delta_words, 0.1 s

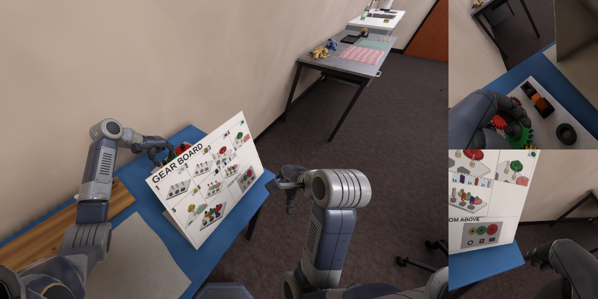R 183 467 272, 0 100 0, 0 0 100, 96, tips 15 -12 123, 21 106 124, 4 106 125, -13 107 122, -28 104 102. L -244 534 458, 11 99 -7, -66 2 -75, 41, tips 15 -19 125, 24 -74 125, 7 -75 126, -10 -40 66, -21 -39 60. Base. Head 0 46. Camera 1477, 0 72 70, 100 0 0

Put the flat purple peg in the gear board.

R right 0 L left 45 near 17 tipaway 1 cw 1 tipleft 2 close 1t500500500r500500500l500500500 B500500500
